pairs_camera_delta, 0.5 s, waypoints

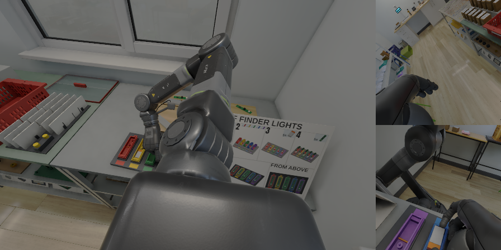R -90 119 618, 37 68 63, -18 72 -67, 22, tips 17 21 107, 17 71 108, 7 45 63, -10 43 56, -22 42 51. L -525 144 -55, -4 68 73, 99 14 -7, 96, tips 15 12 123, 21 -106 124, 4 -106 125, -13 -107 122, -28 -104 102. Base. Head -81 47. Camera 602, 4 -68 -74

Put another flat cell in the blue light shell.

R: position x=-5 y=+19 z=+7 rotation rx=-0.4 ry=+1.3 rz=+1.8 grip=-4 thumb thumb_x=+0 thumb_y=+2 thumb_z=-2 index index_x=+0 index_y=-3 index_z=-1 middle middle_x=+0 middle_y=+0 middle_z=+2 ring ring_x=+0 ring_y=-1 ring_z=+2 little little_x=+1 little_y=-1 little_z=+2 | L: position x=+0 y=+0 z=+0 | base forward=+0 left=+0 turn_left=+0.0
